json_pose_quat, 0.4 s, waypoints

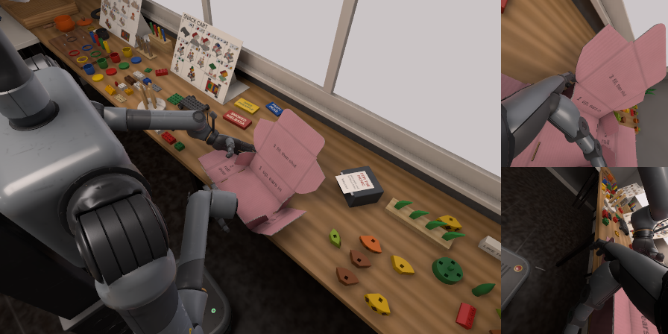R 307 -7 835, 10 -6 -99, 14 99 -4, 96, tips 17 -36 107, 32 130 106, 6 132 107, -20 131 104. L 509 81 895, -7 -100 -7, -81 2 59, 96, tips 17 36 107, 32 -130 106, 6 -131 107, -21 -131 103. Base. Camera 95 -462 1710, 39 48 -79, 78 -63 0
{"right": {"position": [0.307, -0.007, 0.835], "rotation": [0.053, 0.069, 0.996, -0.024], "gripper": 0.096, "thumb": [0.017, -0.036, 0.107], "index": [0.032, 0.130, 0.106], "middle": [0.006, 0.132, 0.107], "ring": [-0.020, 0.131, 0.104]}, "left": {"position": [0.509, 0.081, 0.895], "rotation": [0.620, 0.639, -0.352, 0.287], "gripper": 0.096, "thumb": [0.017, 0.036, 0.107], "index": [0.032, -0.130, 0.106], "middle": [0.006, -0.131, 0.107], "ring": [-0.021, -0.131, 0.103]}, "base": [0.000, 0.000, 0.000]}

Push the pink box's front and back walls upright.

{"right": {"position": [0.326, -0.009, 0.835], "thumb": [0.017, -0.037, 0.106], "ring": [-0.021, 0.131, 0.103]}, "left": {"position": [0.473, 0.086, 0.878], "rotation": [0.551, 0.557, -0.471, 0.406], "thumb": [0.017, 0.037, 0.105], "middle": [0.006, -0.132, 0.107], "ring": [-0.021, -0.131, 0.104]}}
